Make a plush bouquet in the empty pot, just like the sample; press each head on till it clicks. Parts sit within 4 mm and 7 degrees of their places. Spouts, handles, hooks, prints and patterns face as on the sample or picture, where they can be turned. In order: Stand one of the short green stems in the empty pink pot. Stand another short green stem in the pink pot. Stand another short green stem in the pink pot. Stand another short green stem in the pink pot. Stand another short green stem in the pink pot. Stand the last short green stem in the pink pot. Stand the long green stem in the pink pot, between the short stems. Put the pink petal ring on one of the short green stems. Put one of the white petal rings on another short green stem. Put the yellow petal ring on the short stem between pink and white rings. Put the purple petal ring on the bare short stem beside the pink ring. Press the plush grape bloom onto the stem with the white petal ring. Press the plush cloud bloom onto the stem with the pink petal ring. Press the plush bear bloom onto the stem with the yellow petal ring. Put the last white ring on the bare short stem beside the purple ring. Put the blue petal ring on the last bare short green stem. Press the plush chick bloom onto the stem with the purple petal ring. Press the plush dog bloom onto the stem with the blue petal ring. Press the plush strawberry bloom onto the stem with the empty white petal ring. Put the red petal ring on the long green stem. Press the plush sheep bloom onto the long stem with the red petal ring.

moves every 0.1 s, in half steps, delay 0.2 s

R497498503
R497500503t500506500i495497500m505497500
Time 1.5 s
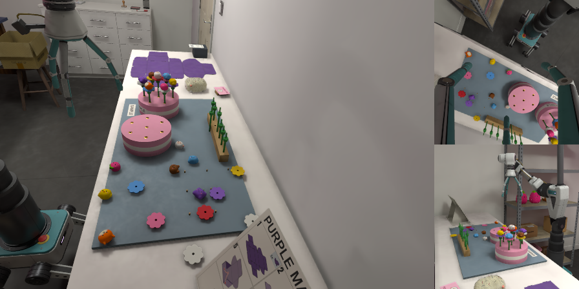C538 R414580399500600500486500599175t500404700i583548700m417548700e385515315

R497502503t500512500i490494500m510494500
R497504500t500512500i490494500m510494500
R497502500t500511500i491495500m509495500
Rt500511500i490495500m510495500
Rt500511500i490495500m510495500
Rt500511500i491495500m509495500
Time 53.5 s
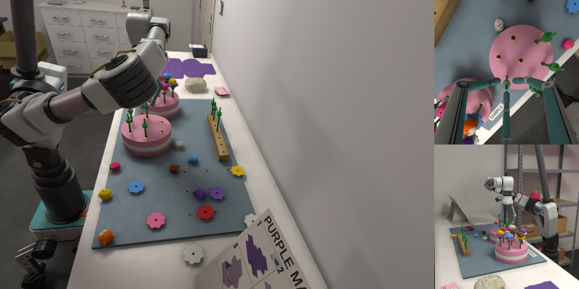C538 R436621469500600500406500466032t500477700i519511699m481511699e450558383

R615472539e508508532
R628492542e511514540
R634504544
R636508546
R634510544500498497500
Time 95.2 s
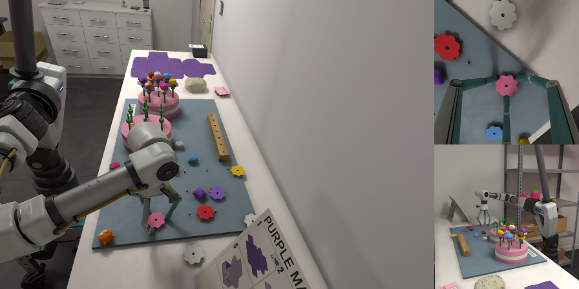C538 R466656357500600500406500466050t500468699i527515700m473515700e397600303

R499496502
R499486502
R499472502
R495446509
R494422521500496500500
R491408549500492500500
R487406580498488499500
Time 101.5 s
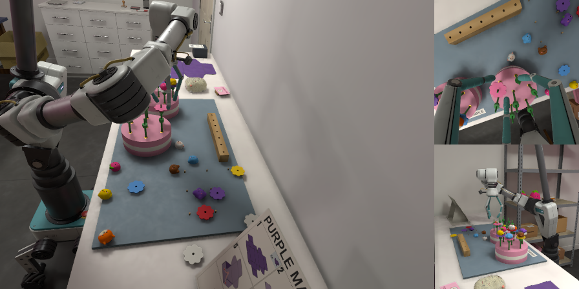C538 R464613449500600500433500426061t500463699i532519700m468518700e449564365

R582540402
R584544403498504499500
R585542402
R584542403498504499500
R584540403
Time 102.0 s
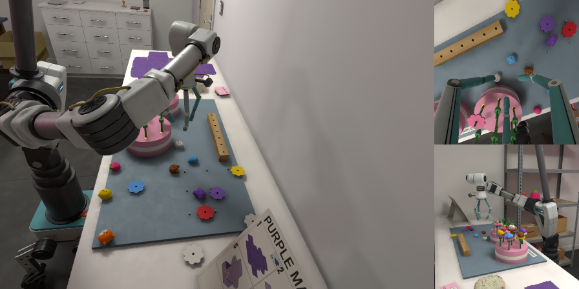C538 R482622428500600500431500428061t500463699i532519700m468518700e446572350

R584542403498504499500
R584542403
R584542403498502499500e491528472
R584542403498504499500e494522479
R584540403
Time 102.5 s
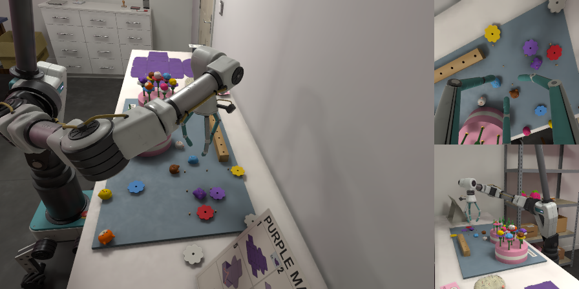C538 R498630410499600500429500429061t500463699i532519700m468518700e443579342

R584540403
R582540402500502497500
R584542403
R585542402498504499500
R584540403
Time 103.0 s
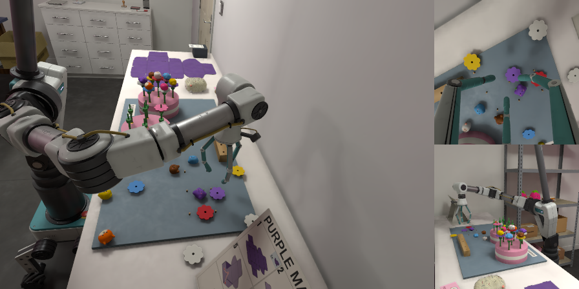C538 R516639389499600500428500431061t500463699i532519700m468518700e443584340

R584540403
R580538408
R568534419
R553526438
R530514463
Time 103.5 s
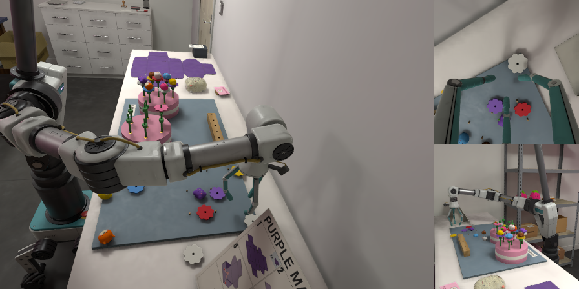C538 R536649367499600500427499432061t500463699i532519700m468518700e449588347

R514504483
hold
hold
hold
hold
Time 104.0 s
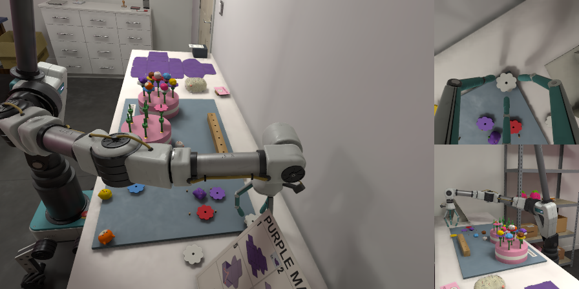C538 R540651361500600500427500432061t500463699i532519700m468518700e451589351

hold
hold
hold
R495496503
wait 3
R493508502
R492518504
R493526502
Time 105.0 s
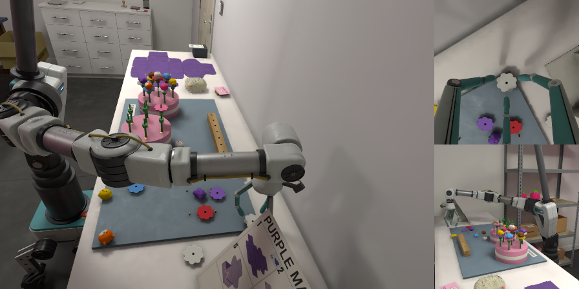C538 R540651362500600500427500432061t500463699i532519700m468518700e451589351

R496522502
R496514502
hold
hold
hold
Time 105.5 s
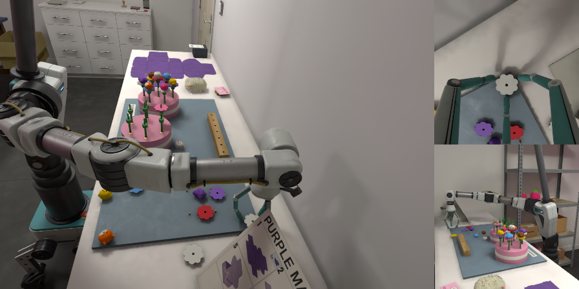C538 R540656362500600500427500432061t500463699i532519700m468518700e451591349

Rt500502501i498499500m502499500
Rt500504501i496497500m504497500
Rt500504500
Ri498499500m502499500
Rt500502500i498499500m502499500
Rm502499500
Rt500501500i498499500
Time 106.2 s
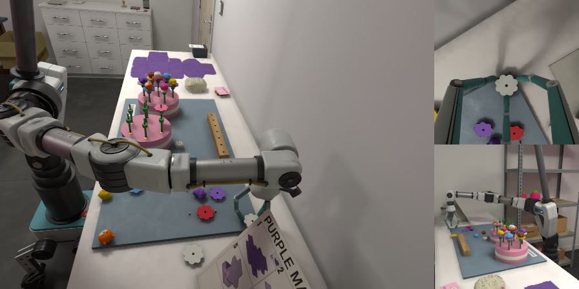C538 R540656362500600500427500432052t500467699i529516700m471516700e450591349

Rt500502500i498499500m502499500
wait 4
R496494502
R496484502
R495466503t500500499
R488438508
R476416517
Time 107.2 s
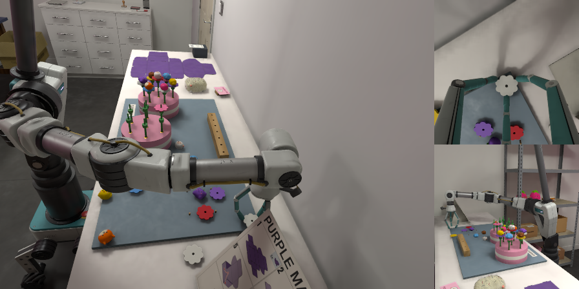C538 R540655362500600500427499432050t500469700i527516700m473516700e450591349

R451406538500498500500t500501500
R428412557i498499499
R407428574500498500500e459468449
R395444582500498500500m502499499e462480448
R388456587e467486455
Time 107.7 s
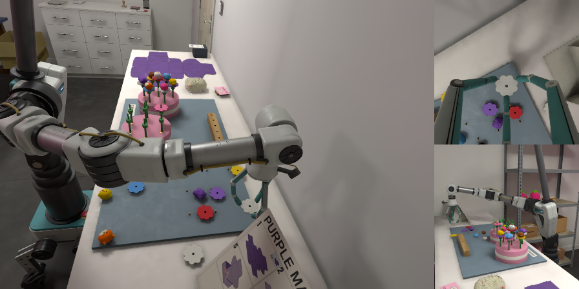C538 R530638370500600499428500431050t500468699i527515699m473516700e445583344

R387462591e471494463
R387464591502498501500e476488473
R387460591e481486482
R386462590502496501500
R387464591
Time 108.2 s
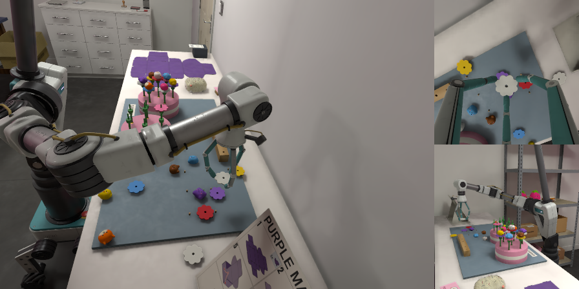C538 R510631386501600499428500430050t500468699i527515699m473515699e438579335

R388466590500496503500t500502500
R390464591
R388462590
R387462591500498503500t500501500
R388462590e507472526
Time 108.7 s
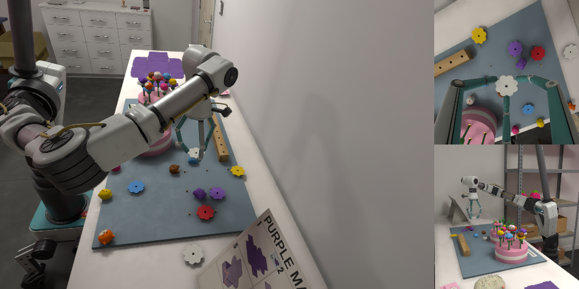C538 R485623407501600499430500429049t500469699i527515699m473515699e438576336

R388462590502496501500e509466533
R388464590e509464536
R387462588502496501500e512462543
R386462590
R387464591
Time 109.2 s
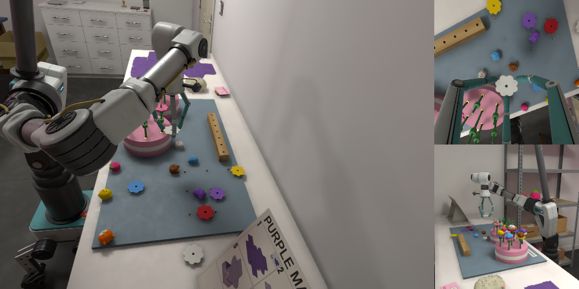C538 R462615425501600500431500427050t500469699i527515699m473515699e440568344

R390466591499498502500
R388466590
R388466590e507448578
R387472588502498501500e501448578
R396496583502498501500i498500500e501458575
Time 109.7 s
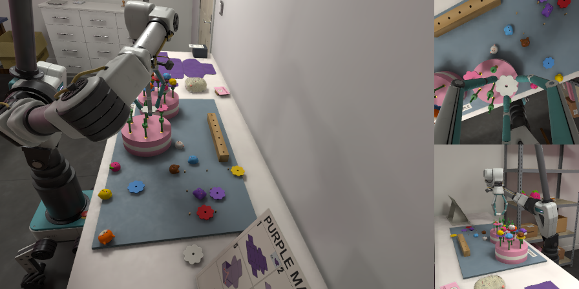C538 R439608444501600499432500426050t500469699i527515699m473515699e443557359

R407522574
R436544551
R463550529i498499500
R483538512
hold
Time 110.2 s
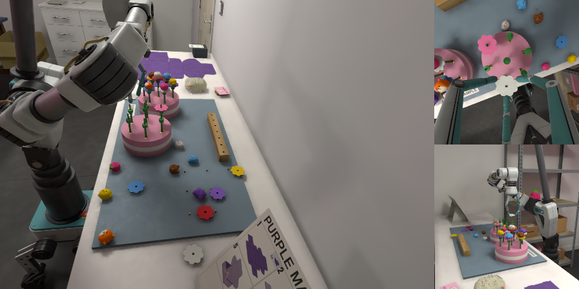C538 R423612458501600499433500426050t500469699i527516699m473515699e444551373

hold
Ri499499500
R499498502
Rm501499500
hold
hold
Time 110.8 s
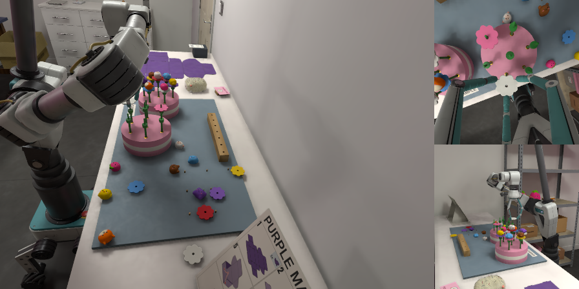C538 R422615458500600500433500426050t500469699i527516700m473516699e445552373

hold
hold
R499500502
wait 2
R499502502
R500506500500502500500
R500512500
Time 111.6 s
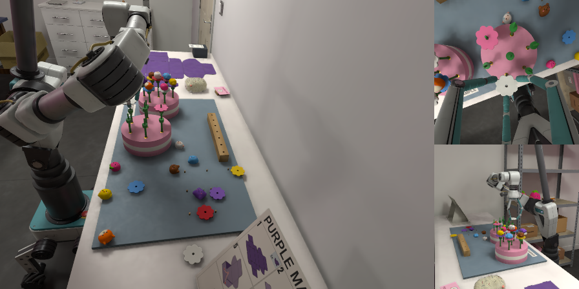C538 R422616458500600500433500426050t500469699i527516700m472516699e445552373

R500518500
R499526502m501500500
R497534503
R496530502
R496522502
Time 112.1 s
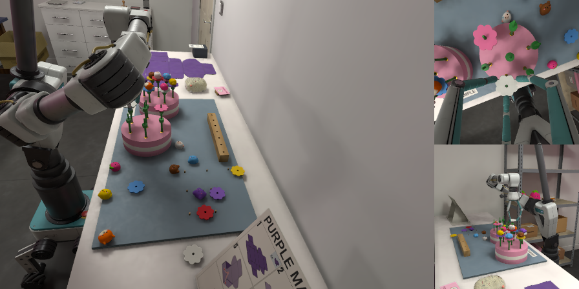C538 R423621458500600500432500426050t500469699i527516700m472516700e446554373

hold
hold
R499500502
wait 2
Rt500501500i499500500
Rt500499500i501500500m501500500
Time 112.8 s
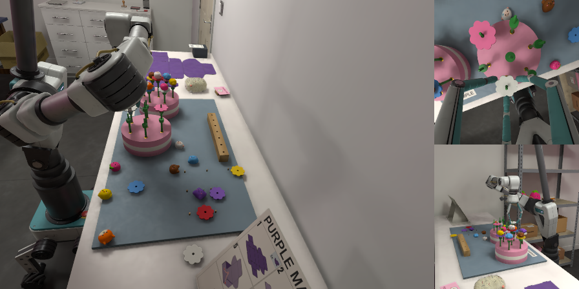C538 R423623458500600500432500426051t500469700i528516700m472516700e447556373

Rm499501500
Rt500498500i502501500m498501500
Rt500497500i502502500m497501500
Rt500495500i504503500m496502500
hold
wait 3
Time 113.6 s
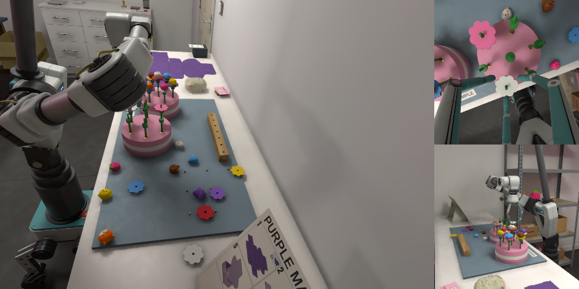C538 R423623458500600500432500426061t500463699i532518700m468518700e447556373

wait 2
R496486502
R496462502
R506430499500498500500e483478489
R518402494500494500500e477472487
R544402484500488500500
R574426472500482500500
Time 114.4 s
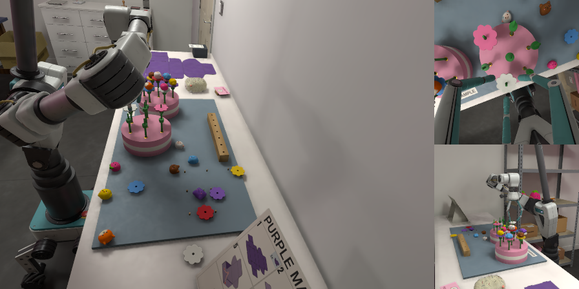C538 R424614457500600500433500426061t500463699i532518700m468518700e444552372

R603464462500478500500
R618500457498476499500
R622520455498474499500
R621532456498474499500e511548455
R621534456500472497500e498528458
